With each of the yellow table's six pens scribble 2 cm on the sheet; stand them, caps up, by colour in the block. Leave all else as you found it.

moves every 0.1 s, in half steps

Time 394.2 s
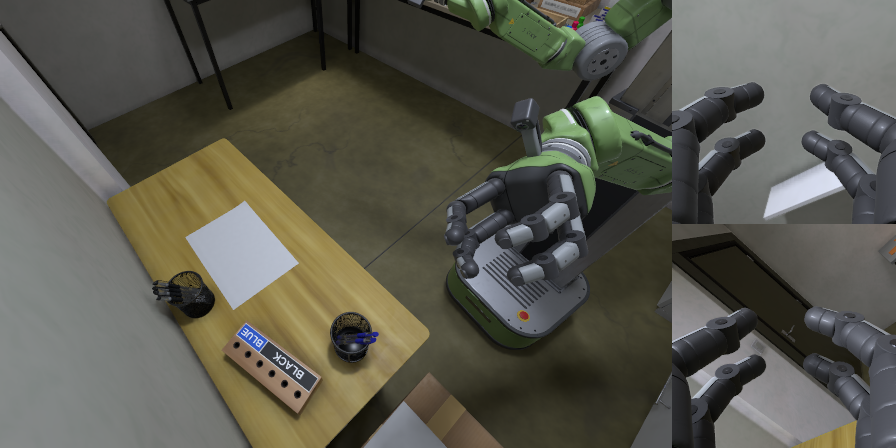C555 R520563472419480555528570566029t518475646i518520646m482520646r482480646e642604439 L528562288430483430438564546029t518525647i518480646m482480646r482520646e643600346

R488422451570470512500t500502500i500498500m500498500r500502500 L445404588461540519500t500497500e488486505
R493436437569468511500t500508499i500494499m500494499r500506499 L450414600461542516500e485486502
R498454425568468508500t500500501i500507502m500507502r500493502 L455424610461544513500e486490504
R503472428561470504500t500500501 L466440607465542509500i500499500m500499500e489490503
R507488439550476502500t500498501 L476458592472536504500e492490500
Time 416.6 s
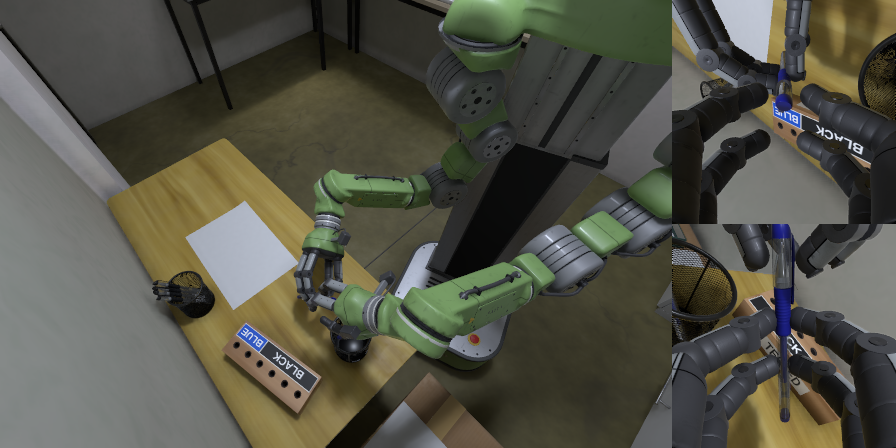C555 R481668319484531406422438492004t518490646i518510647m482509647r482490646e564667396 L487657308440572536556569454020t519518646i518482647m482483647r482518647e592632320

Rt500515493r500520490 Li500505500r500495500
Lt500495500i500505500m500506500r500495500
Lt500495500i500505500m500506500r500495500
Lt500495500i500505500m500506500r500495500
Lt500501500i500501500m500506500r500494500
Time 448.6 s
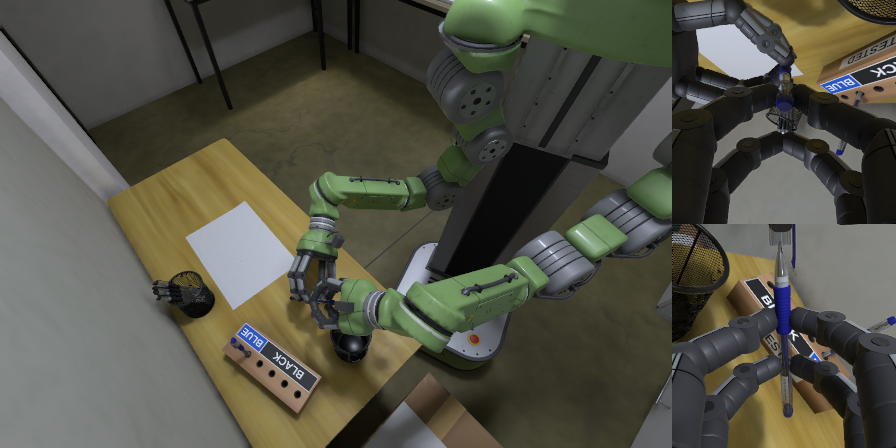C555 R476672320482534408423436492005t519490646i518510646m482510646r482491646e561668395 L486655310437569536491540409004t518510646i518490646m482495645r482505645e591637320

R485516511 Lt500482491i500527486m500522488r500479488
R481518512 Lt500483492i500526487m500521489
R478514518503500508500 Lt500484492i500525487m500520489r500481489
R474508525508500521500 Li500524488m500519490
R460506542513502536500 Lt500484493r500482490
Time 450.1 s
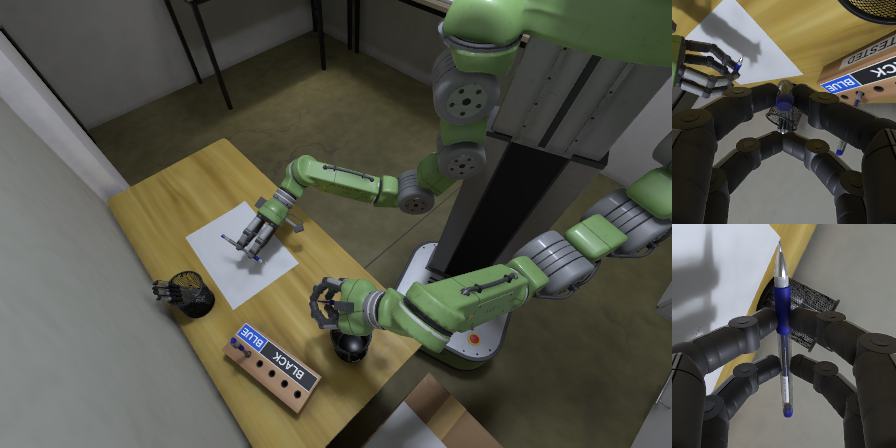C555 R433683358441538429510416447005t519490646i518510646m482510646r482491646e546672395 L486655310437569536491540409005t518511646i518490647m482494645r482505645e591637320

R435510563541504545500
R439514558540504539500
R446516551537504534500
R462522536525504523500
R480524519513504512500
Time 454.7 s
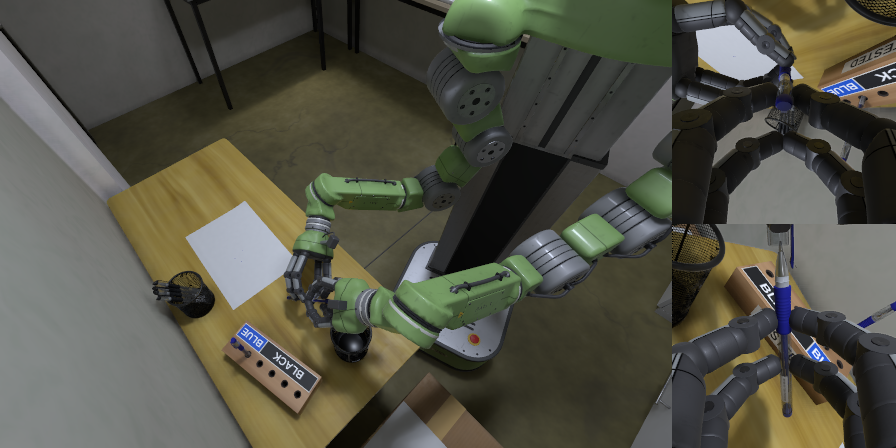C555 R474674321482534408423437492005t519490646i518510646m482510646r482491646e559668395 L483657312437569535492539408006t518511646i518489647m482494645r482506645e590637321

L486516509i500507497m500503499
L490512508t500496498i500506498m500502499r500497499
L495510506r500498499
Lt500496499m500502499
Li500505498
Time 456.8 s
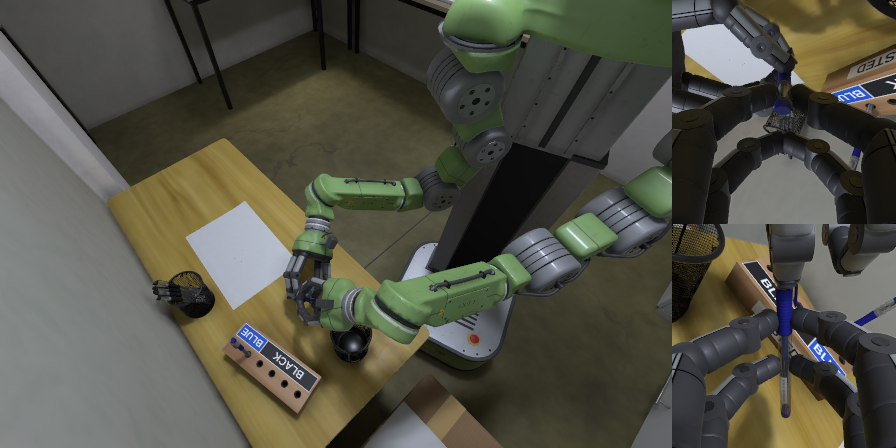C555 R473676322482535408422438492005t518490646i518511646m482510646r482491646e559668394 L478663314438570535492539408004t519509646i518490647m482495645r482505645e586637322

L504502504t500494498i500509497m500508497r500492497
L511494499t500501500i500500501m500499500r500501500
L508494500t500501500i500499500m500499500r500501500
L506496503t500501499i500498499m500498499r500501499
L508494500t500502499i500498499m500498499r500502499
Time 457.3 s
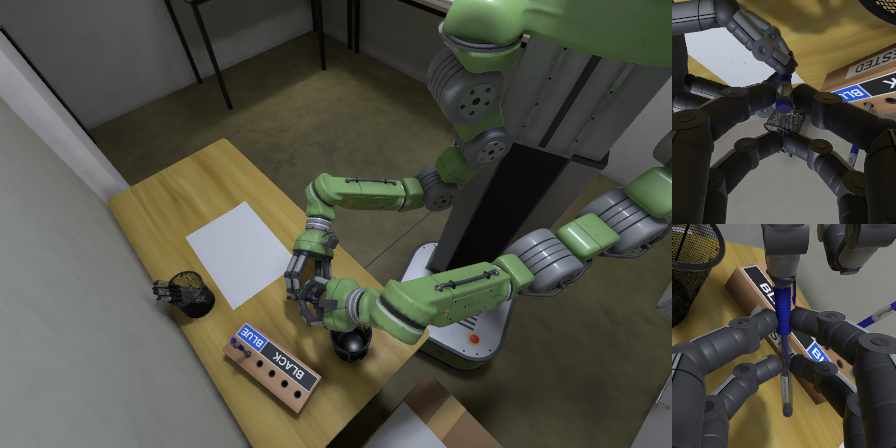C555 R474674321482534408423437492005t518490646i518510646m482510646r482491646e559668395 L480662314437570535492539408009t519512646i518487647m482492645r482507645e587637322

L511488497t500505500i500494500m500493500r500507500
L519480491t500512500i500490500m500488501r500513501
L525474487t500509501i500492500m500488502
L521476489t500504501r500509501
L514484494m500495501
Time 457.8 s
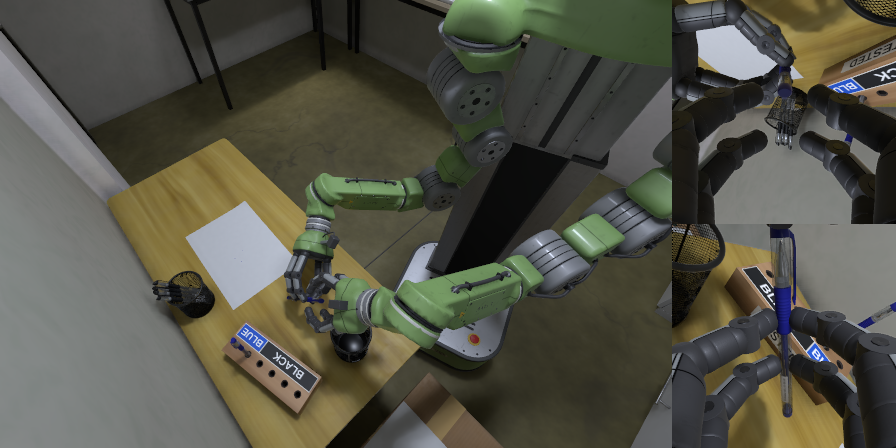C555 R474674321482534408423437492005t518490646i518511646m482510646r482491646e559668395 L484657311437569535492539408028t519522647i518478647m482480646r482520646e590637321

L508492497t500499500
hold
hold
hold
R493496496497500494500 L506490500
R480494490492502490500 L506480500
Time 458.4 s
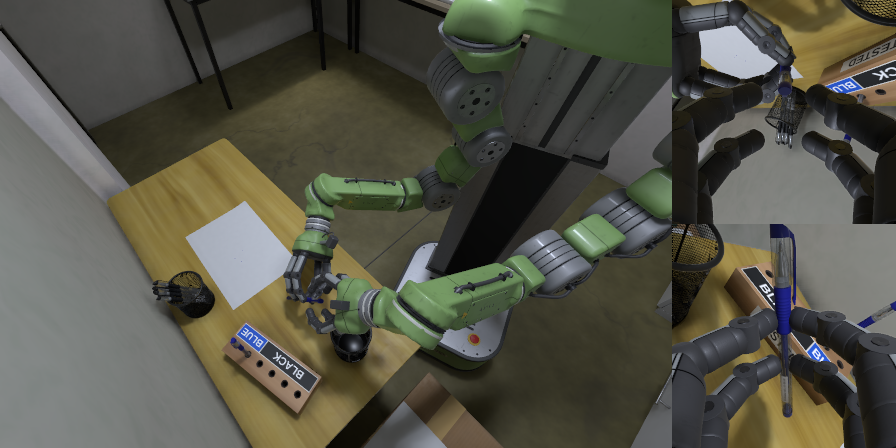C555 R474674321482534408422437492005t518490646i518511646m482510646r482491646e558668394 L484656311437569535492539408028t519521646i518478647m482478647r482521646e590637320

R461490484488504484500 L506466500
R446488476483504474500 L503456500
R430482470477504466500 L500450500
R422482464475506462500 L499450501
R417482463475504459500t500514493i500480490m500479489r500520490 L500462503
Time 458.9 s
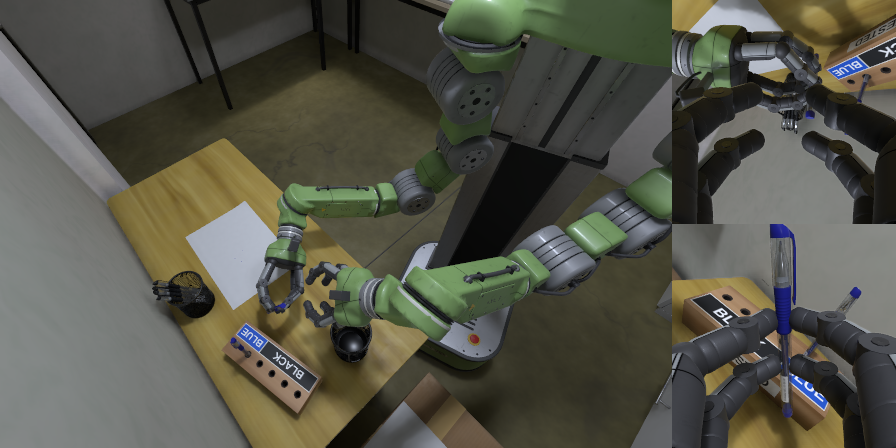C555 R457671313487521403408461504005t518490646i518511646m482510646r482491646e540667390 L485645311437569535492539408028t519521646i518478647m482478647r482521646e588631320

R417480463475502459500 L503472503
R423484466478502461500 L503486503
R430488467481502464500
R446496473484502472500
R463502478488500481500
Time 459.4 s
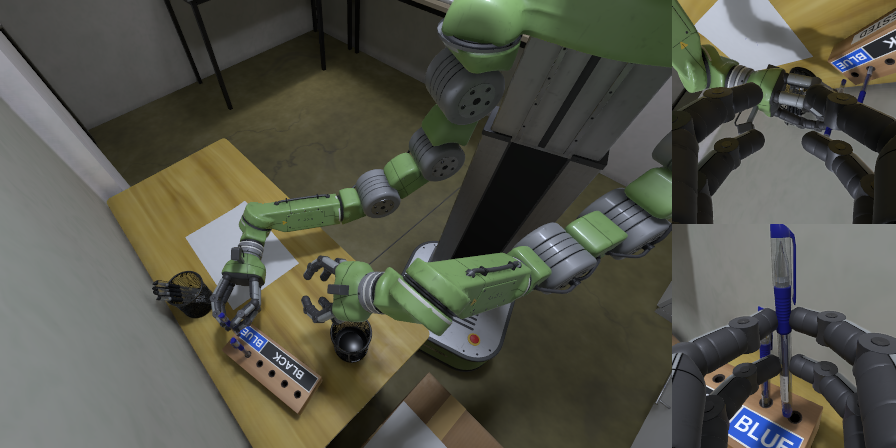C555 R438667304491507401401494508005t518490646i518511646m482510646r482491646e518661384 L484641311437569535492539408028t519521646i518478647m482478647r482521646e588630319

R481508485494500489500
R494508495
R501504499
hold
L503498500
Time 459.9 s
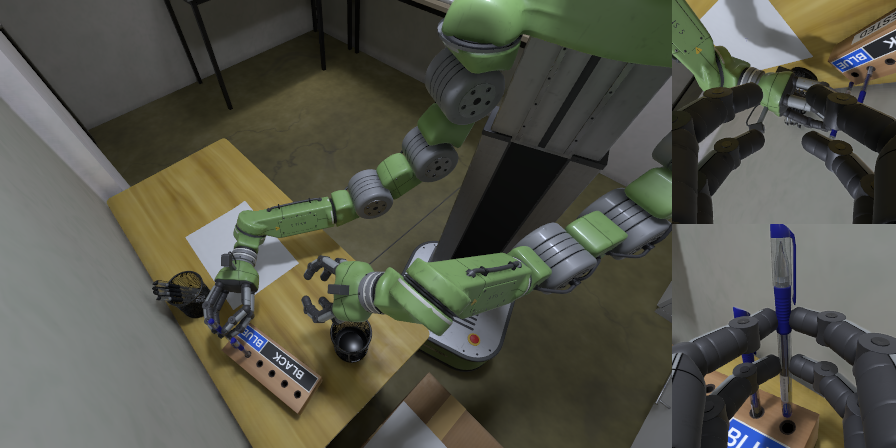C555 R434669301492503400400501508005t518490646i518511646m482510646r482491646e514659383 L484641311437569535492539408028t519521646i518478647m482478647r482521646e588630319

hold
hold
hold
R503500503
R503504503
R503508500
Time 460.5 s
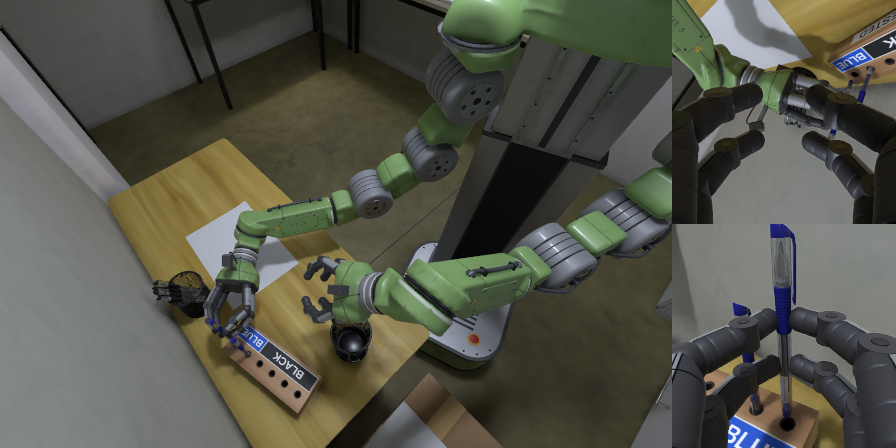C555 R434670302491503400400501509005t518490646i518511646m482510646r482491646e514659383 L484641311437569535492539408028t519521646i518478647m482478647r482521646e587630319

R503512500500502500500
R504514501
R503514503
R501510501
R501508501
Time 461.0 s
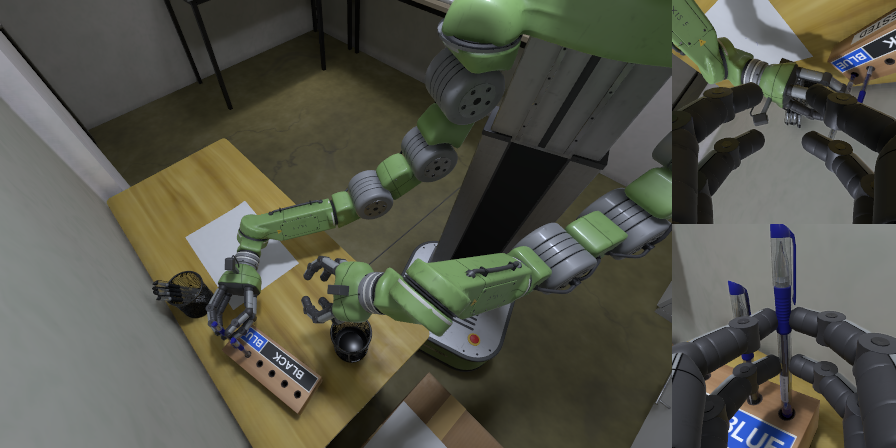C555 R434674302491503400400501509005t518490646i518511646m482510646r482491646e514660383 L484641311437569535492539408028t519521646i518478647m482478647r482521646e587630319

R503508500
R504506501
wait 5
R501496501
hold
hold
hold
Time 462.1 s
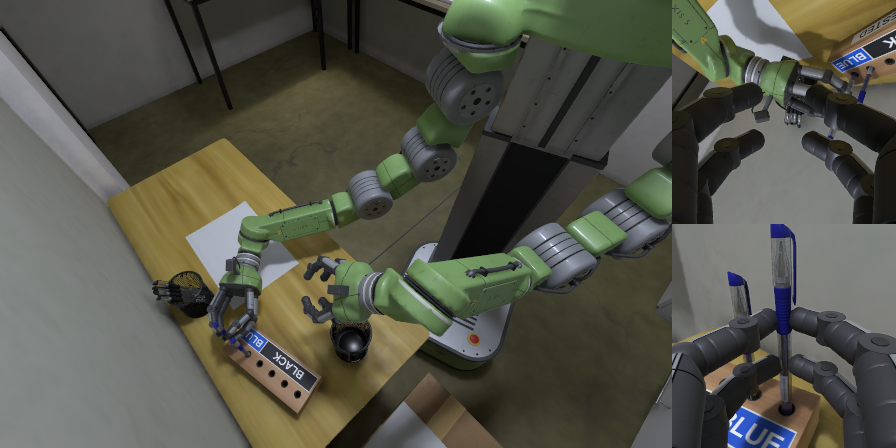C555 R434675302491503400400501509005t518490646i518511646m482510646r482491646e514660383 L484641311437569535492539408028t519521646i518478647m482478647r482521646e587630319

R503500503 L504492501
R503504503 L504486501
R503512500r500519491 L503482500
R503518500 L501480501
R501518501 L501482501
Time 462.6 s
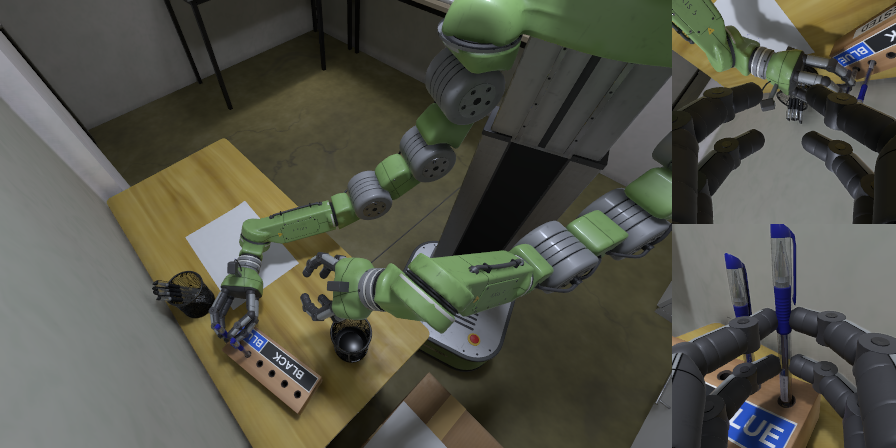C555 R434678302491503400400501509005t518490646i518511646m482510646r482491646e513660383 L484637311437569535492539408028t519521646i518478647m482478647r482521646e587628319

R503518503t500511495i500485494m500484493r500515494 L504486501
R503512503t500504498i500495498m500494498r500505498 L504490501
R503506500500500500500t500499500i500501500m500501500r500499500
R503502500t500499500i500501500m500501500
Rt500498500i500501500m500502500r500499500
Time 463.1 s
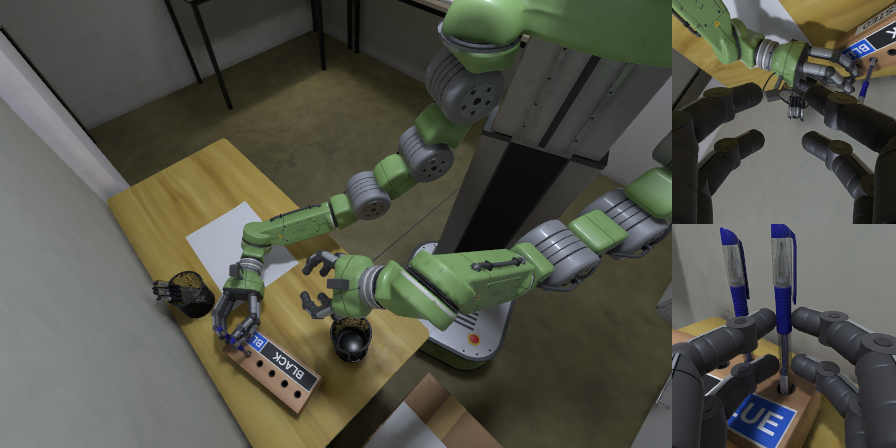C555 R434681302491503400400501509008t518488646i518513647m482512647r482489647e513660383 L484636311437569535492539408028t519521646i518478647m482478647r482521646e587627319

R503498503t500498500i500502500m500502500r500498500
R505496507t500495500i500505500m500505500r500494500
R504492517t500495500
R504486525r500495500
R506472535
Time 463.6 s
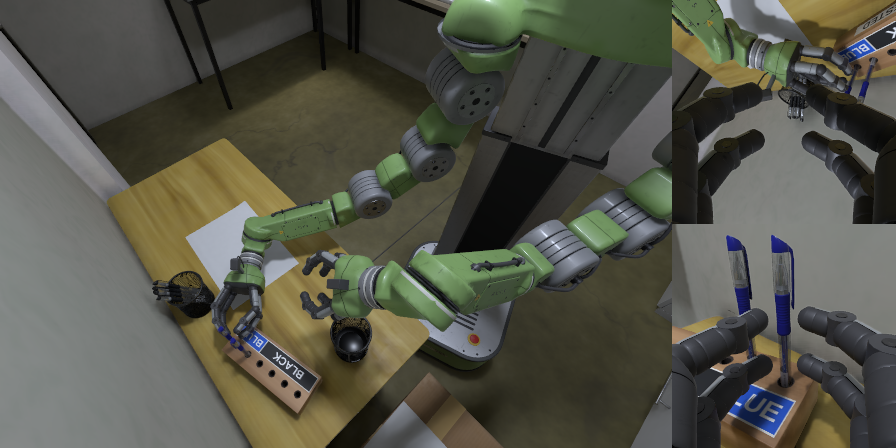C555 R434680306491503401400501509019t518482646i518517647m482517647r482483647e514661384 L484636311437569535492539408028t519521646i518478647m482478647r482521646e587627319

R508456539t500498501i500503500m500503500r500497500
R508434536t500496501i500504500m500505500r500496500
R506418529m500504500r500496500
R504408522
R504404517
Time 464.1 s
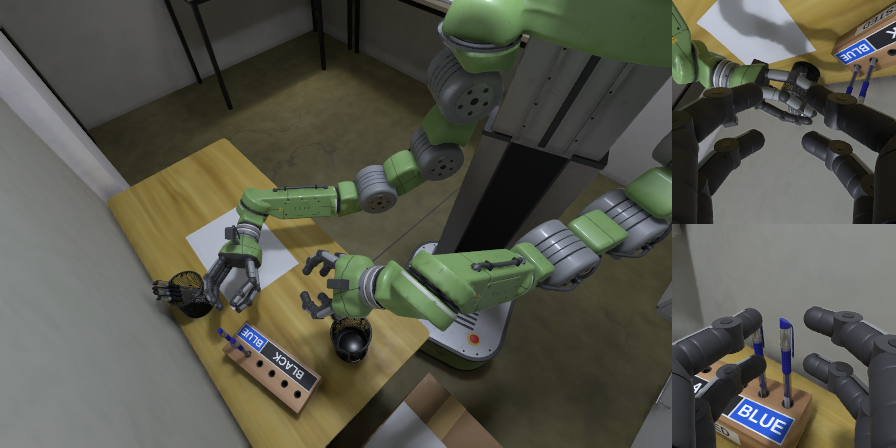C555 R435660314490504401400501510027t518478647i518521647m482521647r482479647e518660388 L484636311437569535492539408028t519521646i518478647m482478647r482521646e587627319

R502408515
R504424514
R503442508
R503464506
R503482503
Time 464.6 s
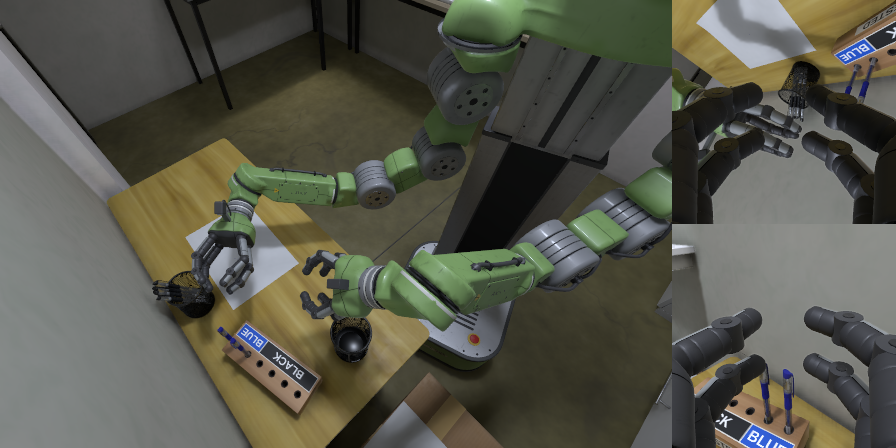C555 R435644317491504401400501509027t518478647i518521647m482522647r482478647e517657389 L484636311437569535492539408028t519521646i518478647m482478647r482521646e587627319

hold
hold
hold
hold
R505496494507498501500 L504496498504494498500
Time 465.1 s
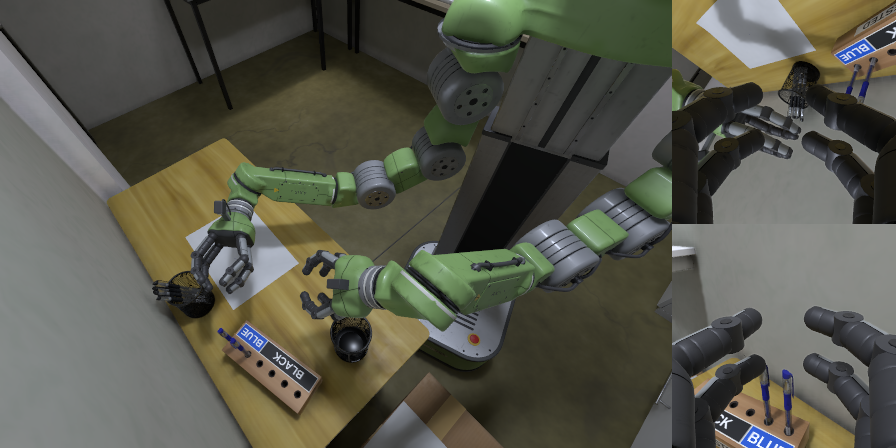C555 R435644317491503400400501509027t518478647i518521647m482522647r482478647e517657389 L484636311437569535492539408028t519521646i518478647m482478647r482521646e587627319

R512494484516498503500 L508492494510488498500
R518492468529494507500 L512488489515478498500
R525494455541492508500 L515484484521468498500
R527492446550490510500e471470463 L517480481530460497500e510502501
R530492443553488510500 L519478479534458498500e524512500
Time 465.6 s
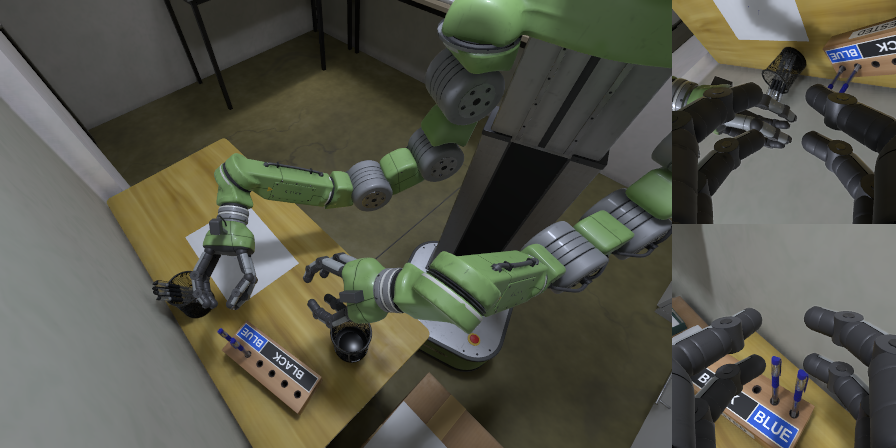C555 R440644307496533406400493502027t518478647i518521647m482522647r482478647e513652383 L487633308431565531515555417028t519521646i518478647m482478647r482521646e591628319

R531490439556486510500 L519478476535456500500
R529490438557484508500 L519476476537456498500
R531492436557482508500 L520478478538458499500
R531492436556482507500 L519478479540460501500
R531494436557480506500 L519478479540460501500
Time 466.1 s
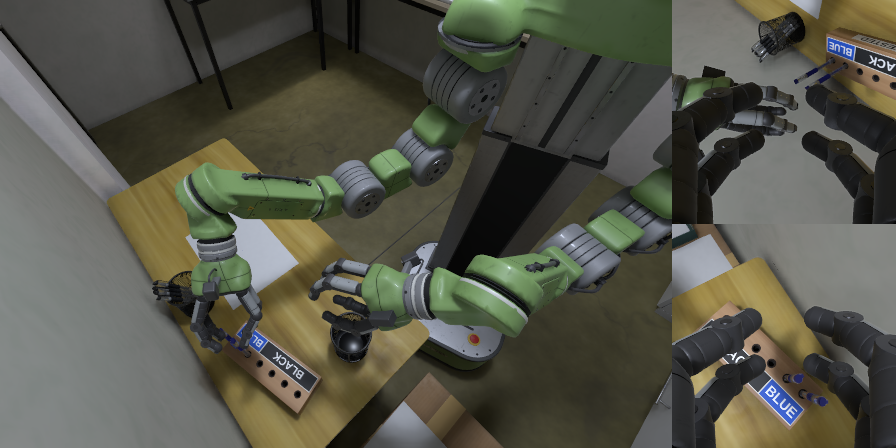C555 R449644289505579439403490479027t518478647i518521647m482522647r482478647e505633365 L491626300420555522544580458028t519521646i518478647m482478647r482521646e598631320

R531492436555480504500 L519478476541462502500
R530492440550480505500 L519478476543462503500
R527494449543482503500e490420418 L520478478543464503500
R521494462531488501500 L519478479543464506500
R514494478520492502500 L517478481544466508500
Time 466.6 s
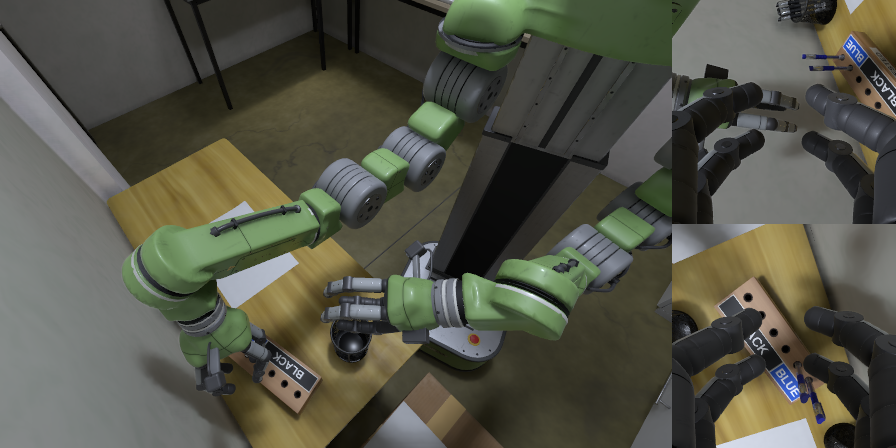C555 R455644276510596476408500462027t518478647i518521647m482522647r482478647e501610343 L495620293411545512546588510028t519521646i518478647m482478647r482521646e605633321

L519478479544468508500
R503496500 L519478479544468508500
L516480482541472508500
R504498501500500500500 L515482484537476509500
L512486487527482506500
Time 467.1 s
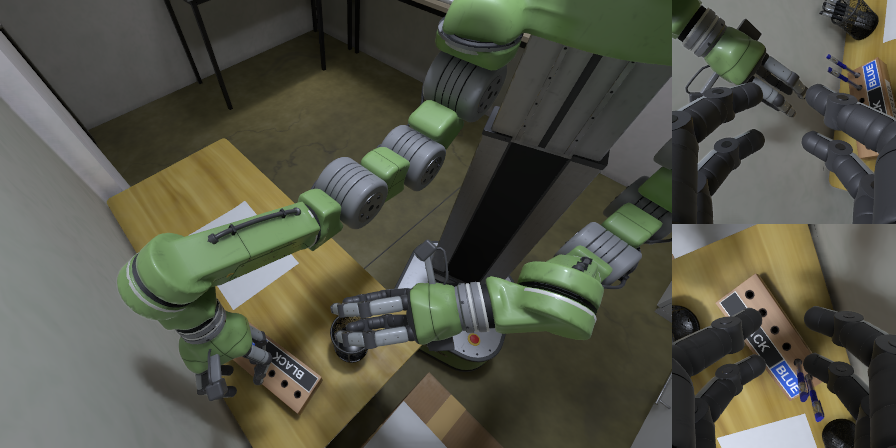C555 R455643275510597478408500461027t518478647i518521647m482522647r482478647e501608341 L499615288406535504531579553028t519521646i518478647m482478647r482521646e611635323

L510492492516490503500
L506496497507496504500
L503498500501498501500
hold
L503498503500500500500
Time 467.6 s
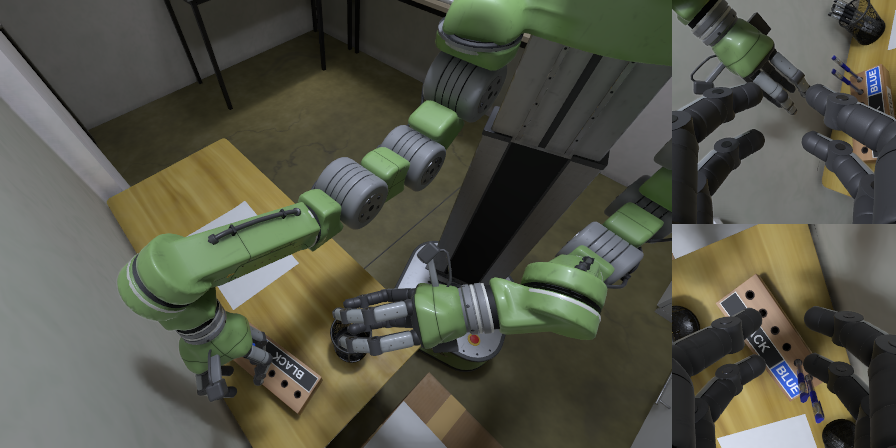C555 R455643275510597478408500461027t518478647i518521647m482522647r482478647e502608341 L500614287406534502528576558028t519521646i518478647m482478647r482521646e612635323

hold
B500499500
B498493496
B495482490
B492469484
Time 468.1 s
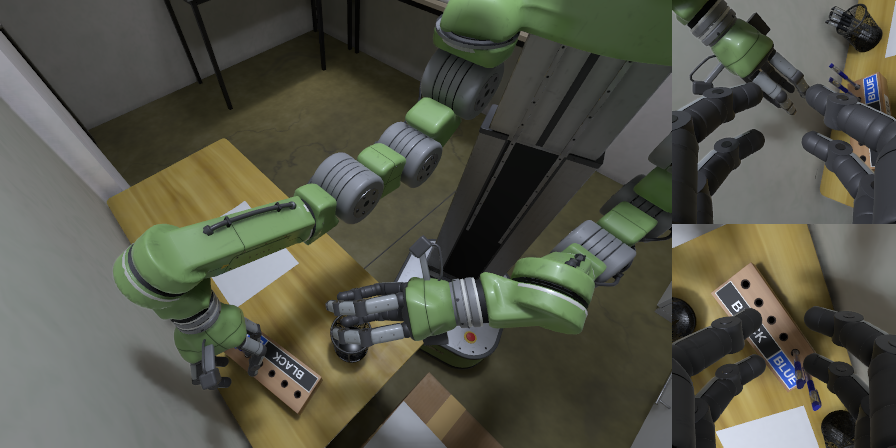C555 R451643281509597478407500463027t518478647i518521647m482522647r482478647e498608345 L496614291406533504529576558028t519521646i518478647m482478647r482521646e608635326

L492498512 B489459479
B486451475
B485448474
B486449474
B487454475
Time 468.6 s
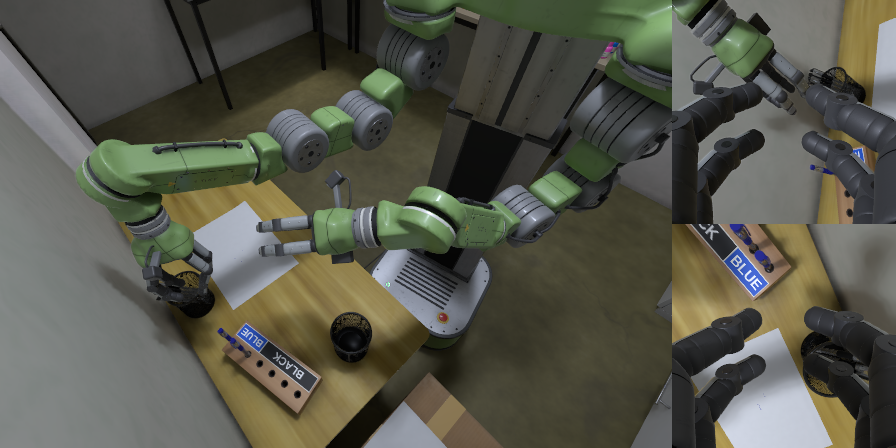C555 R423644315508597477404500471027t518478647i518521647m482522647r482478647e477608374 L468614322407534512535576555028t519521646i518478647m482478647r482521646e584635346

B489461479
B492471485
B496483491
hold
hold
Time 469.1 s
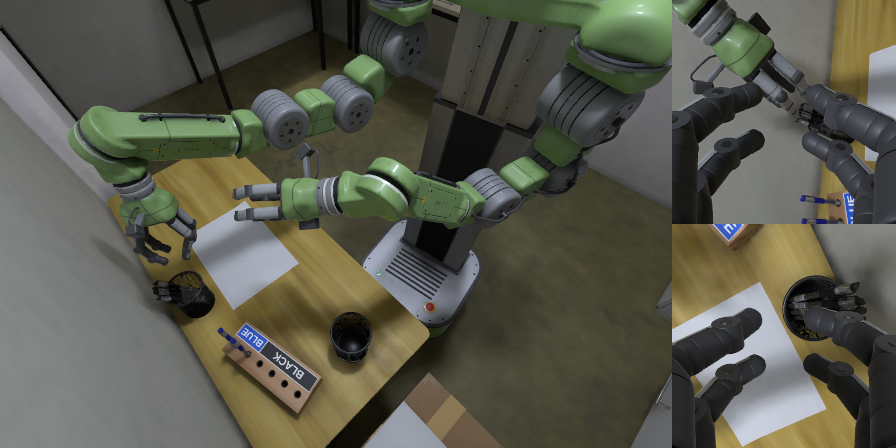C555 R410643334506597476403500476027t518478647i518521647m482522647r482478647e466608391 L455614339407534517537576553028t519521646i518478647m482478647r482521646e572635357

hold
hold
hold
hold
hold
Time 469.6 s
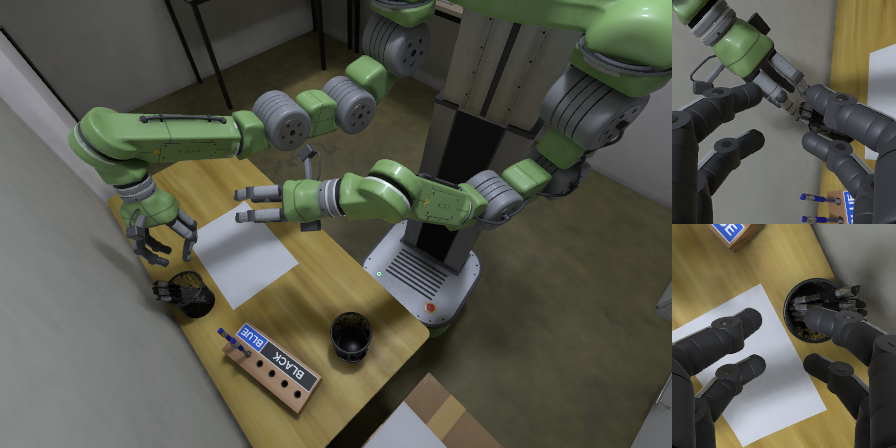C555 R410643334506597476403500476027t518478647i518521647m482522647r482478647e466608390 L456614338407534517537576553028t519521646i518478647m482478647r482521646e572635356

hold
hold
R506500500 L506500500
R503510503e499512499 L503510503e499512499
R502526504e499528499 L500526503e497528497
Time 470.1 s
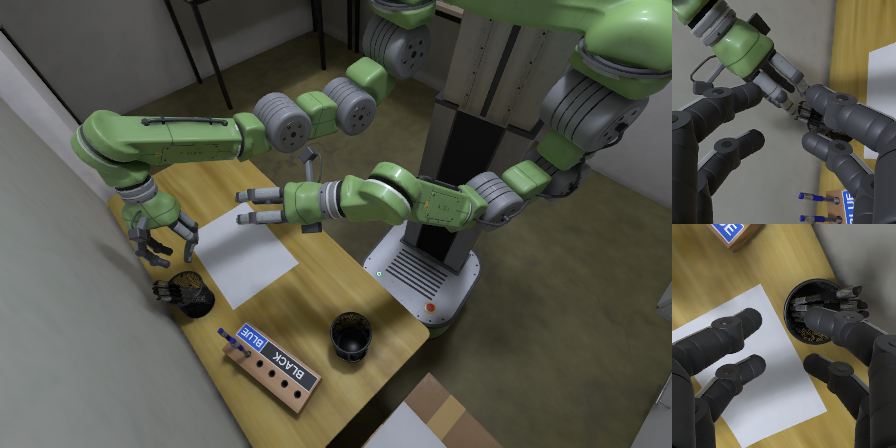C555 R411644333506597477403500475027t518478647i518521647m482522647r482478647e466609390 L456615338407533517537576553028t519521646i518478647m482478647r482521646e572636357

R501542501e499540499 L501542501e499540499
R503550500e499548499 L503550500e501546499
R506546500e499548499 L504548498e500546500
R504542501e499544499 L504544498e499544499
R503538500e499540499 L504538501e499542499
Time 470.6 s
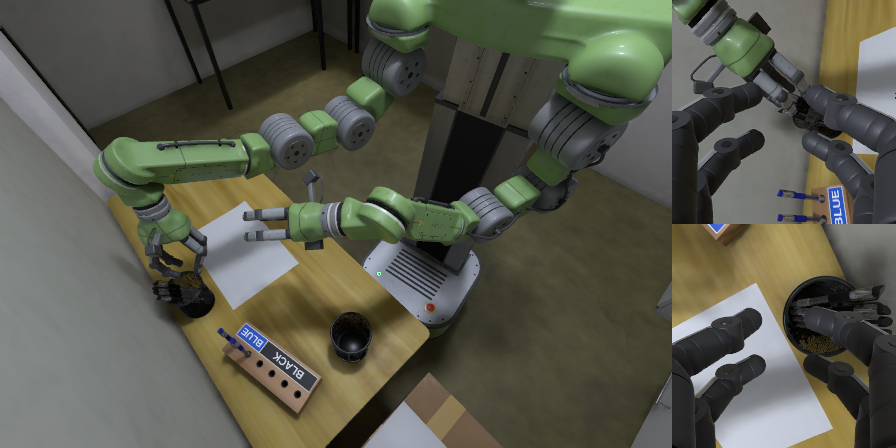C555 R410657333506597477403500475027t518478647i518521647m482522647r482478647e466621391 L456628338407534517537576553028t519521646i518478647m482478647r482521646e573648357

R504538501e499540499 L503540503e499542499
R504534501e499538499 L501536501e497540497
R503526500e497532497 L503528500e494534497
R503512500e497516497 Le496520496
hold
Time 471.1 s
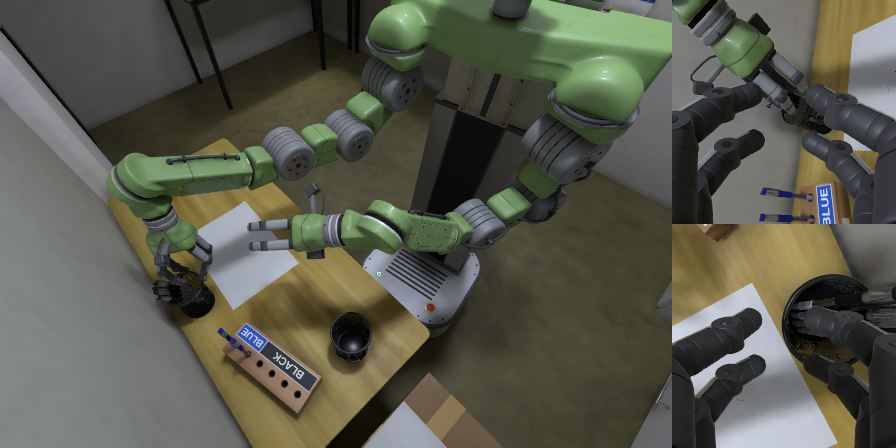C555 R410666333506597477403500476027t518478647i518521647m482522647r482478647e466630390 L456637338407534517537576553028t519521646i518478647m482478647r482521646e572658357

hold
hold
hold
R501508499
R500516497
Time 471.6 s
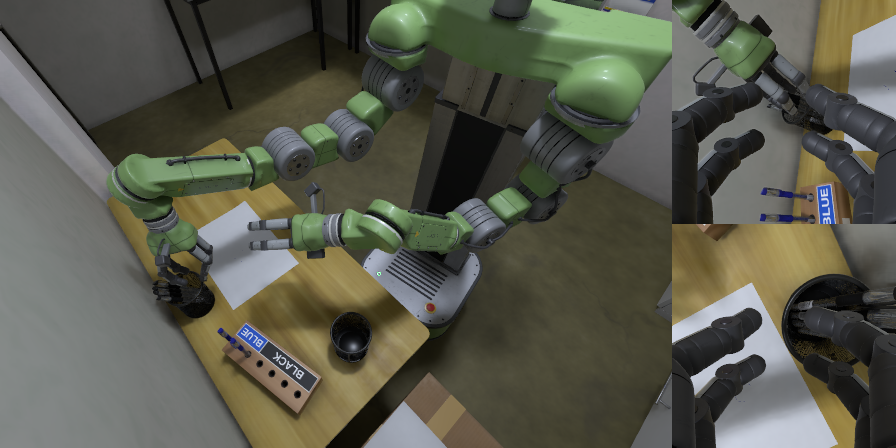C555 R410667333506597477403500475027t518478647i518521647m482522647r482478647e466631390 L456636338407534517537576553028t519521646i518478647m482478647r482521646e572657357

R500528497
R497540497
R498546496
R500542497t500504500i500497500m500496500r500503500
R503532500t500506500i500494500m500494500r500506500
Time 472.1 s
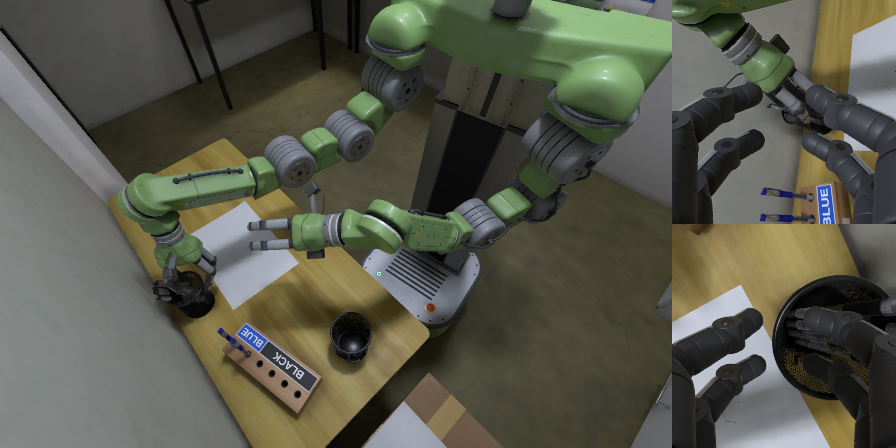C555 R409678332506597477403501475024t518480647i518520647m482520647r482479647e466636390 L456636338407534517537576553028t519521646i518478647m482478647r482521646e572657357

R504520501t500506500
R503510503t500506500i500494500m500494500r500506500
Rt500506500i500494500m500494500r500506500
Rt500506500i500494500m500494500r500506500
R503498500t500506500i500494500m500494500r500506500
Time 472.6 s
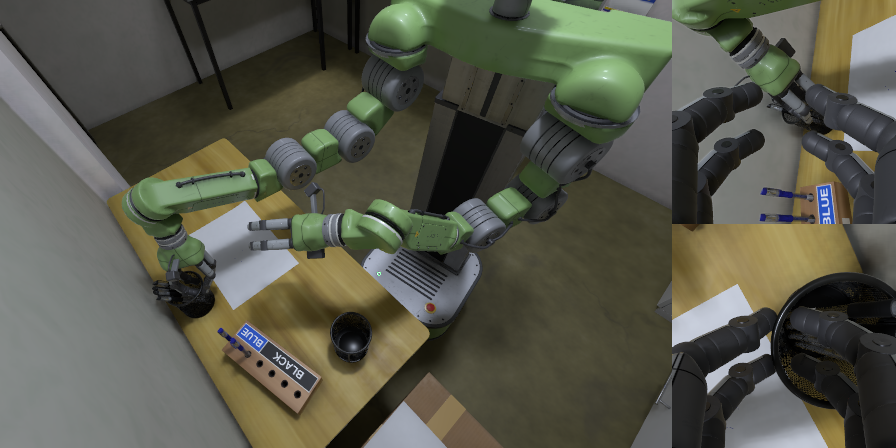C555 R409680332506597477403500475008t518489647i518512647m482512647r482487647e466639390 L456636338407534517537576553028t519521646i518478647m482478647r482521646e572657357

Rt500506500i500494500m500494500r500506500
Rt500502499i500494499m500494499r500506499
Rt500503499i500497499m500497499r500502499
Rt500508496i500490495m500490495r500509496
Rt500514493i500483491m500483491r500516492
Rt500516492i500479489m500479489r500520490
Ri500480490m500481490r500519490
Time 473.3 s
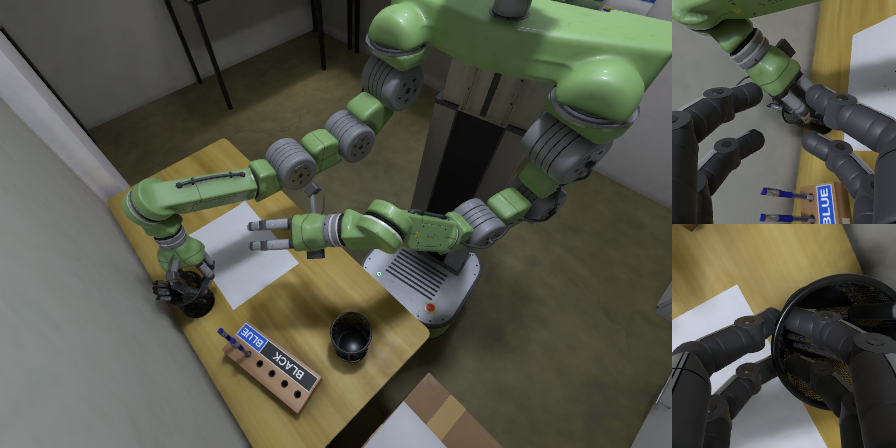C555 R409681332506597477403500475000t518492647i518508646m482508646r482493646e466639390 L456636338407534517537576553028t519521646i518478647m482478647r482521646e572657357

hold
Rr500518491
Rm500481490
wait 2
R504494501
R504490501
R509486502
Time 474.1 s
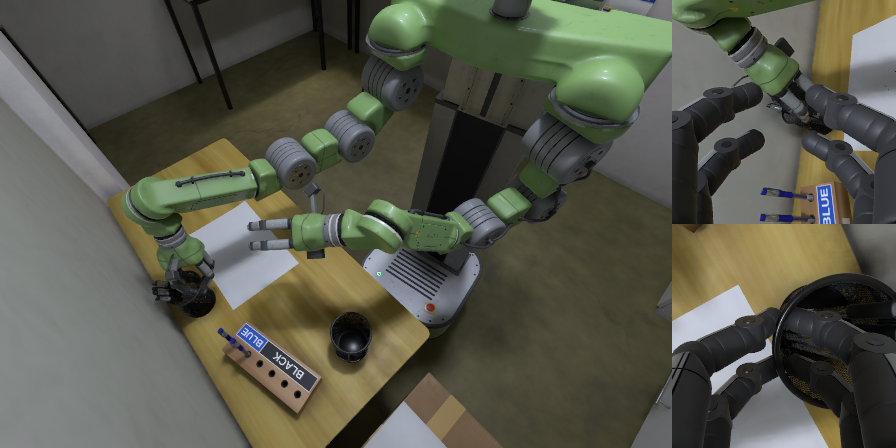C555 R409680332506597476403500476000t519493647i518508646m482508646r482493646e466638390 L456636338407534517537576553028t519521646i518478647m482478647r482521646e572657357

R516484503
R526486507
R539488511
R547492513
R552496514
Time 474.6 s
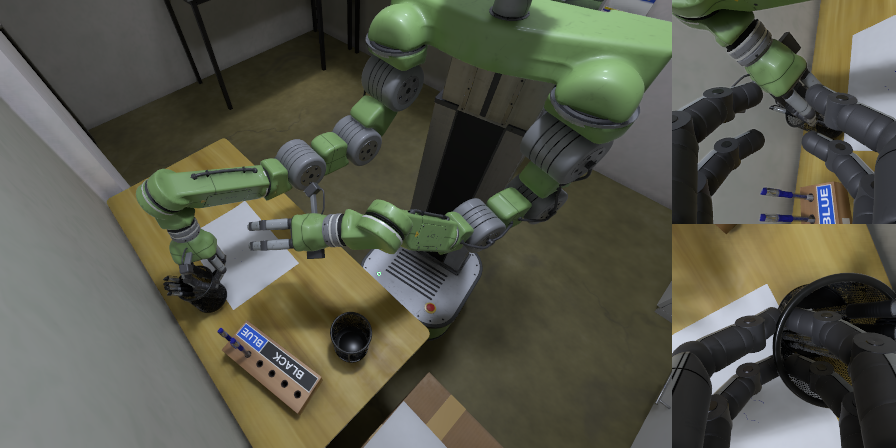C555 R418677335506597476403500476000t519493646i518508647m482508646r482493646e472642393 L456636338407534517537576553028t519521646i518478647m482478647r482521646e572657357

R555498514
R556498513
R553498513
R552498514
R544502510
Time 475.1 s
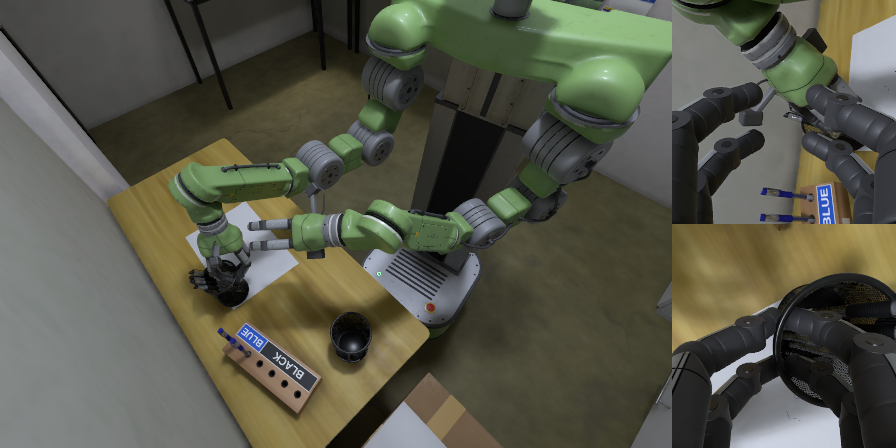C555 R430677338505597476403500476000t519493646i518508647m482508646r482493646e482647398 L456636338407534517537576553028t519521646i518478647m482478647r482521646e572657356

R536506508
R523510504
R511512502t500510495i500484492m500485493r500513493
R504510501t500504499i500494498m500495498r500505498
Rt500499500i500501500m500501500r500499500e506494503
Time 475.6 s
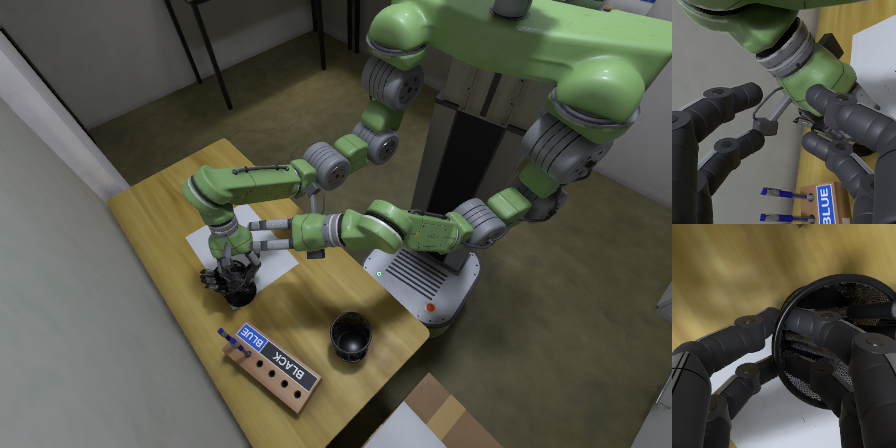C555 R435680339506597477403500476001t519492647i518509647m482508647r482492646e486650399 L456636338407534517537576553028t519521646i518478647m482478647r482521646e572657356

R501502501t500499500r500499500
Rt500499500i500502500m500502500r500498500
Rt500498500i500502500m500502500r500498500
R504496501t500494499i500506500m500506500r500495500
R504490501t500488499i500511500m500511500r500489500
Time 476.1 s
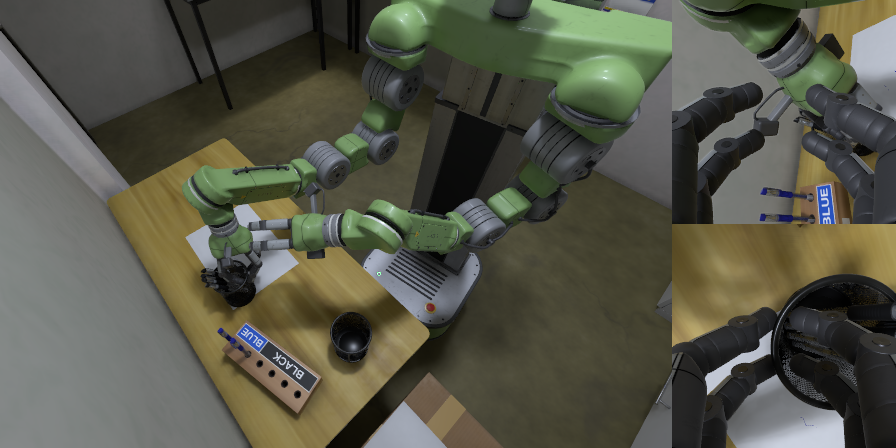C555 R435680339506597476403500475007t519489647i518512647m482512647r482489646e486649400 L456636338407534517537576553028t519521646i518478647m482478647r482521646e572657356

R503482500r500489500
R500466500500500503500
R497454500496500507500
R490450502491498516500e509482508 Le499502499
R480450504489498525500m500501500
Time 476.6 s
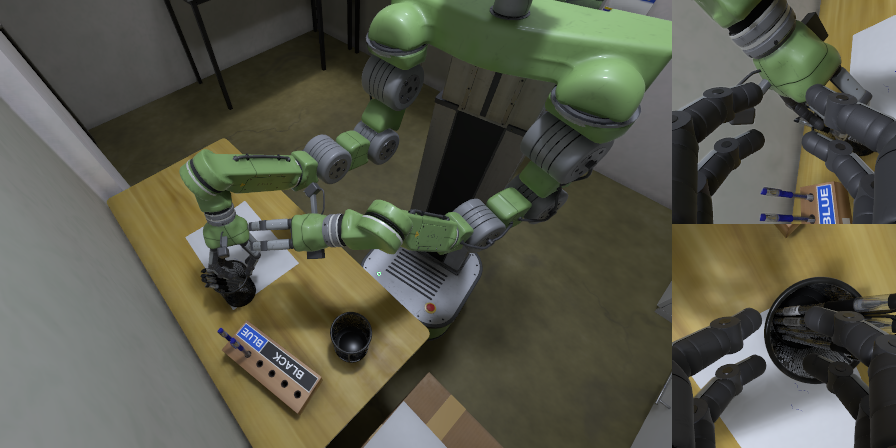C555 R434671339500596473403493475027t519478646i518522647m482521647r482478646e487645400 L456636338407534517537576553028t519521646i518478647m482478647r482521646e572658356

R463452505490496532500
R446454503497494533500
R436454499511494521500
R436454499524496503500
R448462498531496490500
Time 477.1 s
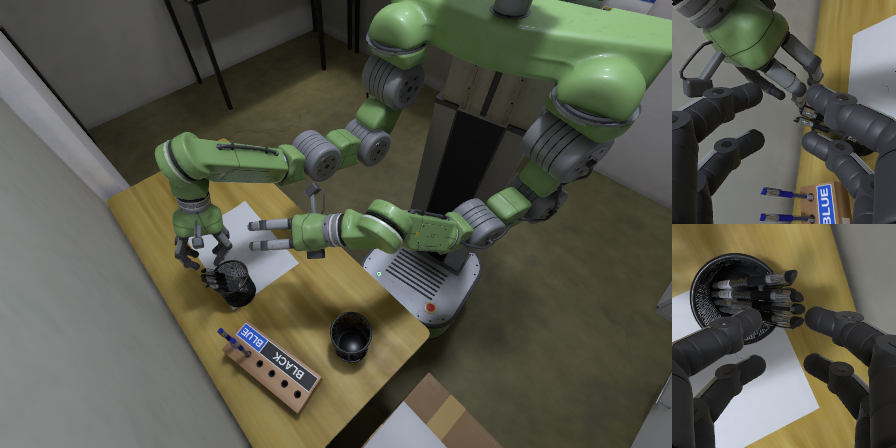C555 R417658339485597480408479468027t519478646i518522647m482522647r482478646e481638396 L456636338407534517537576553028t519521646i518478647m482478647r482521646e572658356

R460468499535496483500
R474476498529498483500
R487482499518498489500e467442471 Le499502499
R497492503508500494500e482478484 Le497504497
hold
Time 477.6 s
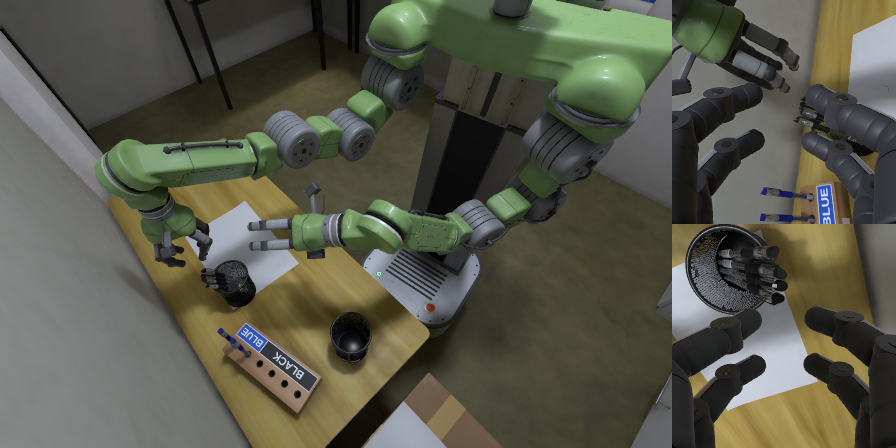C555 R412654340497600499407496464027t519478646i518522647m482522647r482478646e470617387 L456636338407533517537576553028t519521646i518478647m482478647r482521646e572658356

R504498501
hold
hold
R504506501
R503514503500498503500
R503530503500496503500
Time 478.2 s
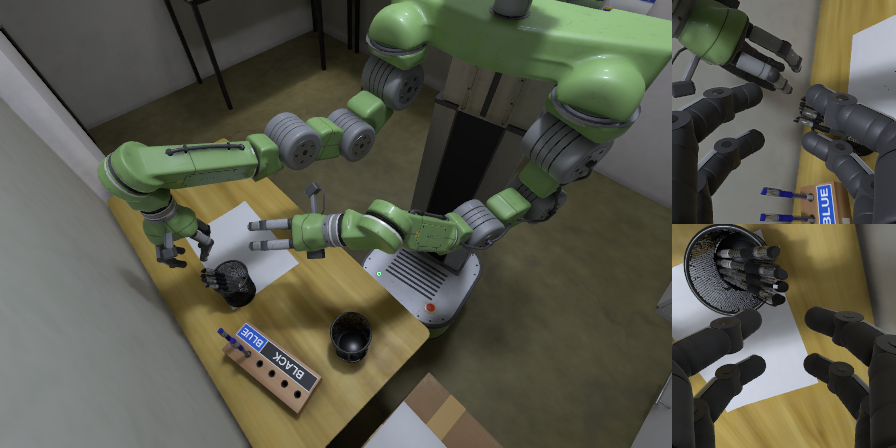C555 R412656340496600498407495464027t519478646i518522647m482522647r482478646e471619387 L456636338407534517537576553028t519521646i518478647m482478647r482521646e572658356

R503544503499496504500
R506552505499496504500
R509550505499496504500t500501500i500497499m500498499r500501500
R512540505t500504500i500494499m500494499r500505500
R513528506i500494500m500495500
